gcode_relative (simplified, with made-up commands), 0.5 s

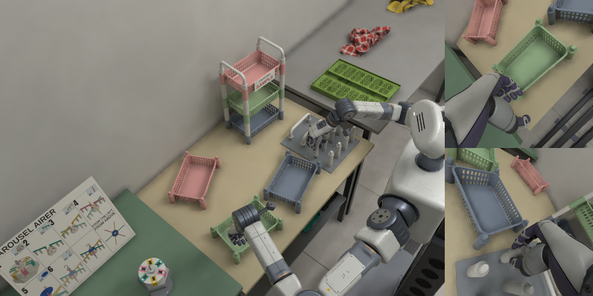R 481 -166 89, 0 0 -100, 76 65 0, 15, tips 15 30 124, 24 59 125, 6 62 126, -10 40 61, -21 40 56. L 455 404 146, -37 16 -91, -84 35 41, 42, tips 15 -19 124, 21 -75 125, 4 -75 125, -12 -76 122, -27 -78 109. Base. Camera 38 945 1508, 43 -48 -77, -81 -58 -9

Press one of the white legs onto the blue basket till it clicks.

T1 G91 G1 X21.9 Y84.8 Z56.8 A0.0 B0.0 C0.0 S0.2
T1 M100 (ring) 0.1 0.8 -4.2
T1 M100 (little) -0.3 1.4 -2.7
T2 G91 G1 X0.0 Y0.0 Z0.0 A0.0 B0.0 C0.0 S41.8
